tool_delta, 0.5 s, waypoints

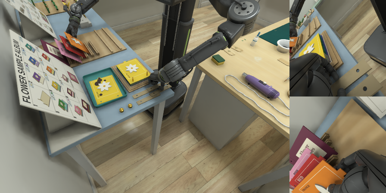R -433 501 881, 44 5 -90, -66 69 -29, 8, tips 13 30 105, 20 51 105, 5 49 105, -9 34 55, -18 33 50. L 65 567 538, -4 100 -3, 56 0 -83, 9, tips 15 -23 91, 15 -53 92, 5 -37 62, -9 -33 56, -18 -33 50. Base. Camera 1368, 1 77 64, 100 -1 0

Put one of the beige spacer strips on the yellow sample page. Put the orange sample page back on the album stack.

R501503501500500500492t500503499i500491500m500496500r500500500l500500499 L500500501500500500491t500496497i501505497m500500495r500500497l501500497 B500500500
